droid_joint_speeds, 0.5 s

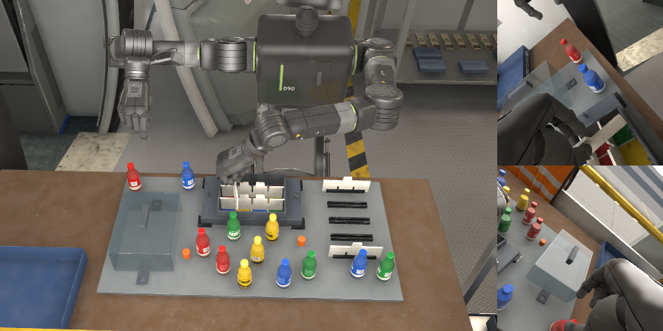R joints 124 90 -78 115 -91 88 -155, 399 -428 214, 6 0 -100, 100 0 6, 20, tips 15 23 125, 15 71 125, 6 44 75, -10 40 66, -22 39 60. L joints 110 -5 -89 65 114 -63 -21, 468 -197 111, -3 6 -100, -2 100 6, 0, tips 16 -38 124, 20 -54 125, 4 -51 122, -10 -40 66, -22 -39 59. Torso joints 203. Base. Camera 1337 -132 1087, -69 -2 -73, -3 100 0

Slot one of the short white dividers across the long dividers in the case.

[0.00, 0.00, 0.00, 0.00, 0.00, 0.00, 0.00, 0.79, 0.000, 0.000, 0.000, 0.000, 0.000, 0.000, 0.000, 0.000, 0.000, 0.000, 0.000, 0.000, 0.000, 0.000, 0.000, -0.10, 0.02, -0.05, 0.06, -0.09, 0.09, 0.02, 1.00, -0.003, 0.004, 0.006, 0.002, 0.002, 0.000, -0.002, -0.009, 0.006, 0.000, 0.000, 0.000, 0.000, 0.000, 0.000, 0.000, 0.000, 0.000, 0.000]
